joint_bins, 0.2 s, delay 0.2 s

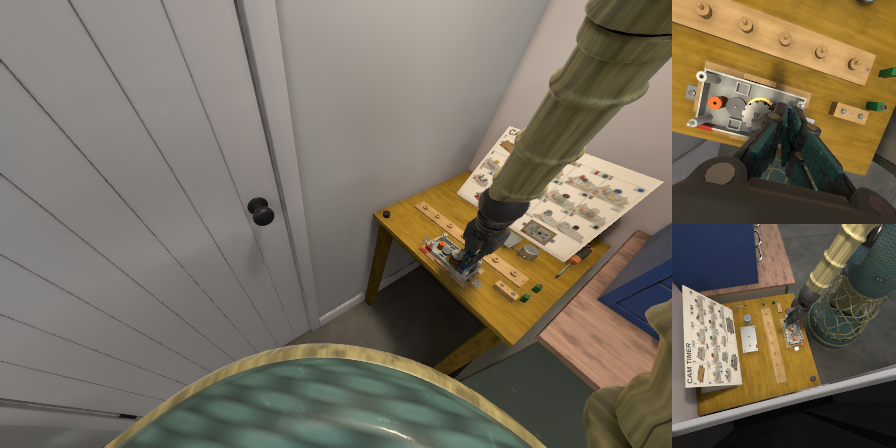R joints 149 -4 -10 130 0 -11 43, 583 -312 874, 12 -17 -98, -75 -66 2, 6. Torso joints 564. Camera 130 14 1414, 69 12 -72, 17 -98 0

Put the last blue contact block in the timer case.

126 128 128 128 128 130 128 0 128
